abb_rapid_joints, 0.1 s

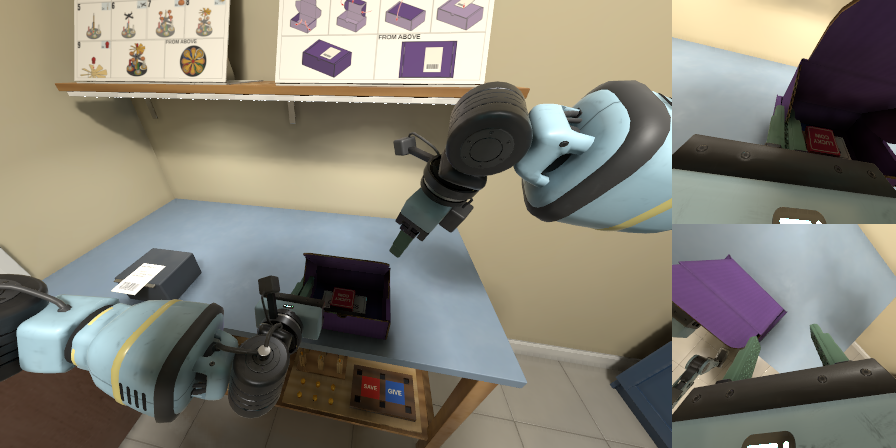R joints 136 37 -82 106 86 -89 23, 554 -133 222, 36 10 -93, 69 -69 19, 70. L joints 115 30 -109 124 -7 -83 103, 566 60 88, 95 -19 -24, -20 -98 0, 2. Torso joints 308. Base. Camera 233 -1 466, 83 0 -56, 0 -100 0
T_ROB_R: MoveAbsJ [135.6,36.9,-81.8,106.4,85.8,-89.1,22.9], vmax, fine, tool0;
T_ROB_R: g_MoveTo 70.4;
T_ROB_L: MoveAbsJ [115.0,30.3,-109.0,123.7,-7.0,-82.5,103.2], vmax, fine, tool0;
T_ROB_L: g_MoveTo 2.1;
Set_torso [307.5];
Set_base [0.0,0.0,0.0];

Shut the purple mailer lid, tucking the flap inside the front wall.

T_ROB_R: MoveAbsJ [135.9,29.3,-82.0,95.7,91.1,-93.3,7.5], vmax, fine, tool0;
T_ROB_L: MoveAbsJ [114.9,30.4,-109.0,123.7,-7.3,-82.4,103.4], vmax, fine, tool0;
T_ROB_L: g_MoveTo 0.4;
